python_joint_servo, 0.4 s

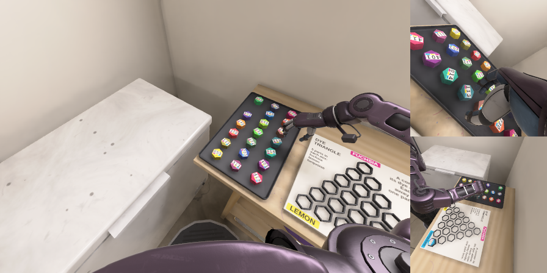R joints 62 86 -75 98 117 -53 -56, 416 -353 929, 0 1 -100, 56 83 0, 40, tips 12 13 104, 20 66 105, 5 66 105, -9 33 56, -18 33 49. Torso joints 674. Base. Camera 122 -9 1384, 57 -4 -82, -8 -100 0
arm.servo_j([1.079, 1.494, -1.310, 1.719, 2.042, -0.921, -0.984])
arm.gripper.move(0.040)
arm.move_thumb(0.012, 0.013, 0.104)
arm.move_index(0.020, 0.066, 0.105)
arm.move_middle(0.005, 0.066, 0.105)
arm.move_ring(-0.009, 0.033, 0.056)
arm.move_little(-0.018, 0.033, 0.049)
torso.move(0.674)
base.move(0.000, 0.000, 0.000)

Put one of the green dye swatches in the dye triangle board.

arm.servo_j([1.168, 1.155, -1.292, 1.432, 1.924, -1.009, -0.906])
arm.gripper.move(0.041)
arm.move_little(-0.018, 0.033, 0.050)
torso.move(0.675)
